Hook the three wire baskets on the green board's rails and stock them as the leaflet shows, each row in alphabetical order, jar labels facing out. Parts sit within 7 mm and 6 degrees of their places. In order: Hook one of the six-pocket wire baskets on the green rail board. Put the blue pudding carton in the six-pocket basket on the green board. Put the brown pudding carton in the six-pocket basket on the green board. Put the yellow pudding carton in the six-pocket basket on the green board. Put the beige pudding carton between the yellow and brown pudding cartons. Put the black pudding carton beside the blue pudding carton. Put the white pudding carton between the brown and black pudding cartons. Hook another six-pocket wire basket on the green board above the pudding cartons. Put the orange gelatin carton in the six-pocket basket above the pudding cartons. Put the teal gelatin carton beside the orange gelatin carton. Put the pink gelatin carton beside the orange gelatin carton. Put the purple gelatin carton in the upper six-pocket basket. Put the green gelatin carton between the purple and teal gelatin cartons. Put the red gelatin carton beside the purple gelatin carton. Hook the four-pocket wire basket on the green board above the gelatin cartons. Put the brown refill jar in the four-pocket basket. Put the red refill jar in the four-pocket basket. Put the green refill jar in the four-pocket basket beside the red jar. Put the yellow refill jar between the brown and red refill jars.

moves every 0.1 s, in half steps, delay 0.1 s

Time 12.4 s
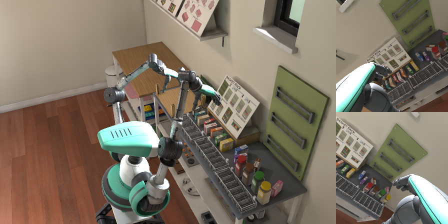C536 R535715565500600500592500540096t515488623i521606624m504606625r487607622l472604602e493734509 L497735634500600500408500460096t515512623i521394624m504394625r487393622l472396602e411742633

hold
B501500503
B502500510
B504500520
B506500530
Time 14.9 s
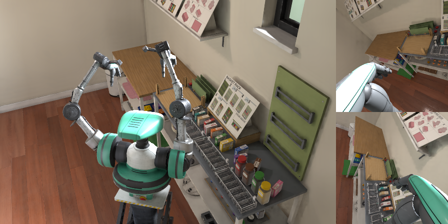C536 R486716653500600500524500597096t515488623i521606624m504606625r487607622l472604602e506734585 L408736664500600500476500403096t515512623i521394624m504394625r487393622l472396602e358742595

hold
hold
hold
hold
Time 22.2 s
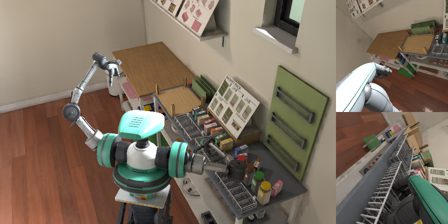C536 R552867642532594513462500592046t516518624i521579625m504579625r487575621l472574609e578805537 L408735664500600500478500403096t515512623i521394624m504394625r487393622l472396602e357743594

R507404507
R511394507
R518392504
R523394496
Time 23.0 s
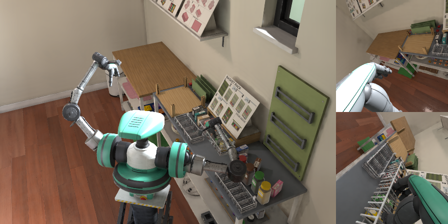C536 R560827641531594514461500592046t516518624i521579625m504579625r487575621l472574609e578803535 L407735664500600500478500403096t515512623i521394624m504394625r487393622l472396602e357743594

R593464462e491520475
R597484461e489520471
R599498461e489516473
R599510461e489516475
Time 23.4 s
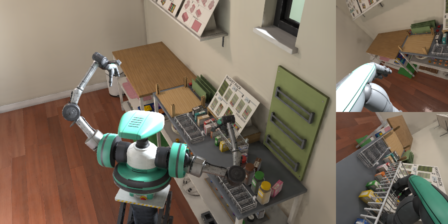C536 R579818633531594514461499592046t516518624i521579625m505579626r488575621l472574609e576808530 L408735664500600500478500403096t515512623i521394624m504394625r487393622l472396602e357742594

R597520461e490516481
R597522462e492516485
R597526462
R597528464
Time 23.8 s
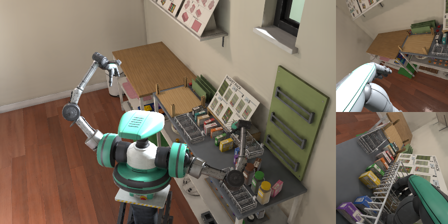C536 R600822625531594514461499592046t516518624i521579625m505579626r488575621l472574609e574811526 L408735664500600500478500403096t515512623i521394624m504394625r487393622l472396602e357742594

R594530466
R594534468
R592538470
R589542474500502498500e508496519
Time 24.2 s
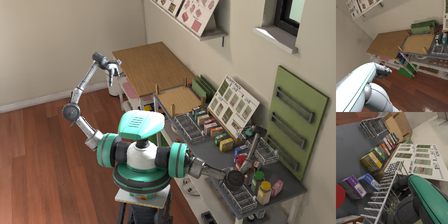C536 R621829618530594514461499592046t516518624i521579625m505579626r488575621l472574609e574810526 L408735664500600500478500403096t515512623i521394624m504394625r487393622l472396602e357743594

R580548483e509494523
R568550489e511488525
R547546497e509492523
R528536503
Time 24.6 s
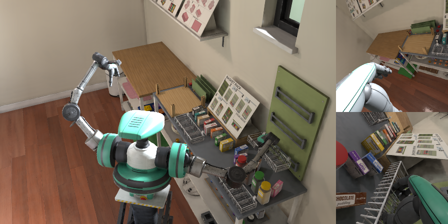C536 R638840614531594514461499592046t516518624i521579626m505579626r488575621l472574609e576808531 L408735664500600500478500403096t515512623i521394624m504394625r487393622l472396602e357742594

R512520503
hold
hold
R498496500498500498500
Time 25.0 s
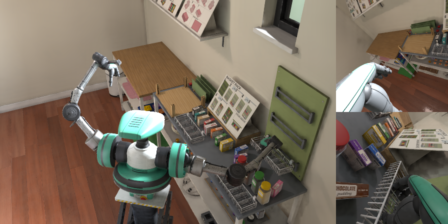C536 R642845614531594514462499592046t516518624i521579626m505579626r488575621l472574609e577808533 L408735664500600500478500403096t515512623i521394624m504394625r487393622l472396602e357742594

hold
hold
hold
hold
hold
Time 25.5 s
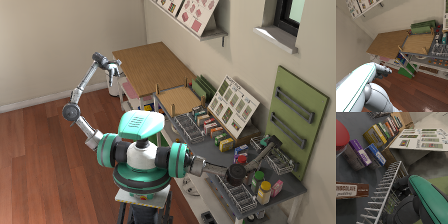C536 R642845614532594513462500592046t516518624i521579626m505579626r488575621l472574609e577808533 L408735664500600500478500403096t515512623i521394624m504394625r487393622l472396602e357742594

R498496502
hold
R498496502500500500500
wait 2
R508502501502500496500t499535489r500497500
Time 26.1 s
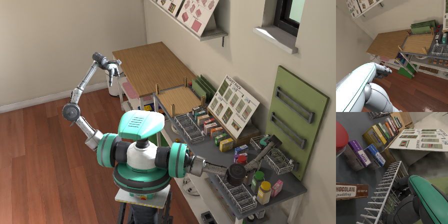C536 R642845615532594514462500592046t516518624i521579626m505579626r488575621l472574609e577808533 L408735664500600500478500403096t515512623i521394624m504394625r487393622l472396602e357742594

R516504504503498492500
R519504506503498490500
R519504506503498490500
R515504506
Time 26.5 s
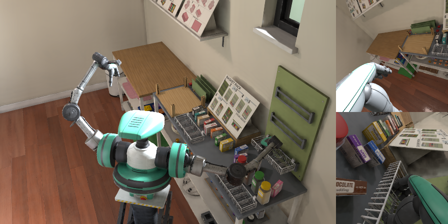C536 R645846616535592516461500592046t514518624i521579626m505579626r488575622l472574609e577807534 L408735664500600500478500403096t515512623i521394624m504394625r487393622l472396602e357742594

R511502505
hold
R502500500
hold
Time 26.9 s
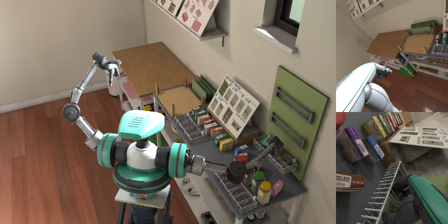C536 R648847617537591517460500592046t515518624i521579626m504579626r488575622l472574609e578806536 L408735664500600500478500403096t515512623i521394624m504394625r487393622l472396602e357742594

hold
R500502500
R500508500502500498500t502535489m500486496
R498512500
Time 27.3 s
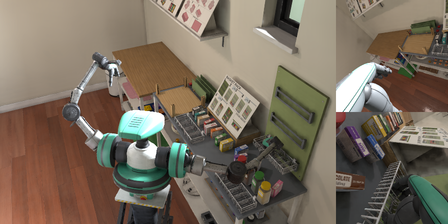C536 R648848617538591516461500592046t515518624i521579626m504579626r488575622l472574609e578806536 L408735664500600500478500403096t515512623i521394624m504394625r487393622l472396602e357742594

R498514500
R500516500
R500516498
R498514498
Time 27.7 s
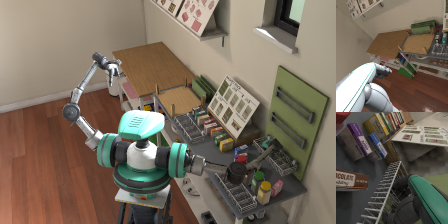C536 R648851617538591517461499592046t515518624i521579626m504579626r488575622l472574609e578807535 L408735664500600500478500403096t515512623i521394624m504394625r487393622l472396602e357742594

R498510500
hold
R500500500
hold
